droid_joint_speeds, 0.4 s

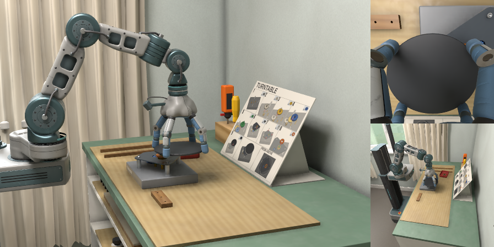R joints 77 -69 19 98 1 62 -53, 487 -220 128, 1 -1 -100, 72 70 0, 152, tips 0 -85 158, 86 0 158, 0 86 158, -85 0 159. Torso joints 582. Base. Camera -41 -1891 578, 30 93 -21, 95 -32 -2

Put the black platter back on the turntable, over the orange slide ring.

[0.03, -0.34, -0.29, 0.38, 0.00, -0.09, 0.31, 0.15, 0.000, 0.000, 0.000, 0.000, 0.000, 0.000, 0.000, 0.000, 0.000, 0.000, 0.000, 0.000, 0.001, 0.000, 0.000, 0.000]
